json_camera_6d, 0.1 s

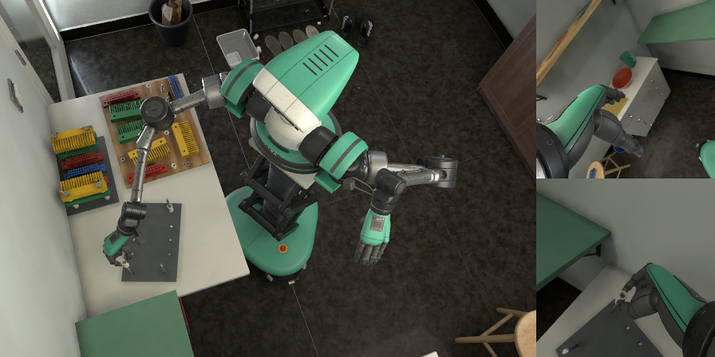R -488 281 1587, 9 66 74, -88 40 -25, 5, tips 16 32 124, 16 60 125, 7 45 63, -10 43 56, -22 42 51. L 266 179 1352, -8 41 91, 19 -89 42, 96, tips 15 12 123, 21 -106 124, 4 -106 125, -13 -107 122, -28 -104 102. Base. Camera 1766, 7 -41 -91
{"right": {"position": [-0.488, 0.281, 1.587], "rotation": [0.458, 0.635, -0.623, -0.884, 0.397, -0.245], "gripper": 0.005, "thumb": [0.016, 0.032, 0.124], "index": [0.016, 0.060, 0.125], "middle": [0.007, 0.045, 0.063], "ring": [-0.010, 0.043, 0.056], "little": [-0.022, 0.042, 0.051]}, "left": {"position": [0.266, 0.179, 1.352], "rotation": [-0.978, -0.207, 0.012, 0.193, -0.886, 0.421], "gripper": 0.096, "thumb": [0.015, 0.012, 0.123], "index": [0.021, -0.106, 0.124], "middle": [0.004, -0.106, 0.125], "ring": [-0.013, -0.107, 0.122], "little": [-0.028, -0.104, 0.102]}, "base": [0.000, 0.000, 0.000]}

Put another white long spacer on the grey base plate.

{"right": {"position": [-0.489, 0.287, 1.601], "rotation": [0.458, 0.634, -0.623, -0.884, 0.397, -0.246], "gripper": 0.000, "thumb": [0.018, 0.044, 0.121], "index": [0.017, 0.050, 0.122], "middle": [0.007, 0.045, 0.063], "ring": [-0.011, 0.042, 0.056], "little": [-0.022, 0.042, 0.051]}, "left": {"position": [0.266, 0.179, 1.352], "rotation": [-0.978, -0.207, 0.012, 0.193, -0.886, 0.421], "gripper": 0.096, "thumb": [0.015, 0.012, 0.123], "index": [0.021, -0.106, 0.124], "middle": [0.004, -0.106, 0.125], "ring": [-0.013, -0.107, 0.122], "little": [-0.028, -0.104, 0.102]}, "base": [0.000, 0.000, 0.000]}
